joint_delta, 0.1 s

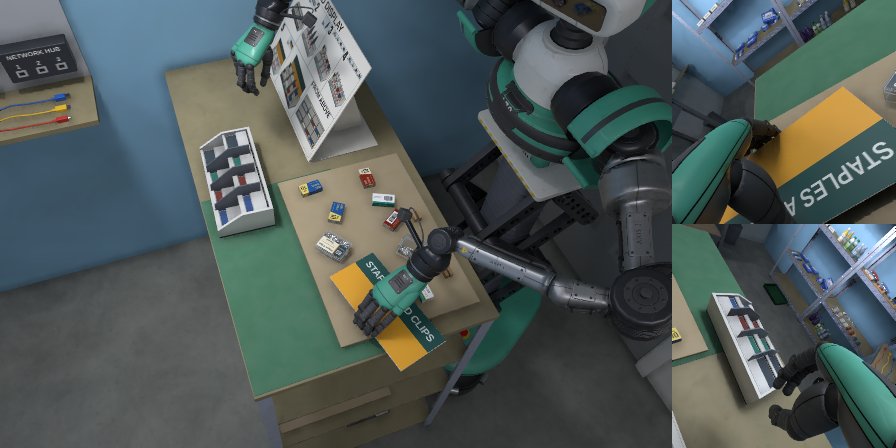R joints 122 65 -121 89 112 -48 -16, 570 -320 1049, 1 1 -100, 85 53 1, 17, tips 15 31 124, 23 63 125, 7 63 125, -10 40 66, -21 38 59. L joints 77 68 -95 123 33 -67 83, 466 238 888, 2 1 -100, -98 -21 -3, 96, tips 15 20 119, 21 -110 122, 4 -104 125, -13 -106 121, -28 -102 104. Torso joints 293. Base. Camera 756 674 1926, -21 -53 -82, -94 34 3

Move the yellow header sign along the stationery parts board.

R500500500500500500500501t500500500i500500500m500500500r500500500l501500499 L498499499498498502502500t499497501i500501501m500502500r500503501l500500501 B500500500
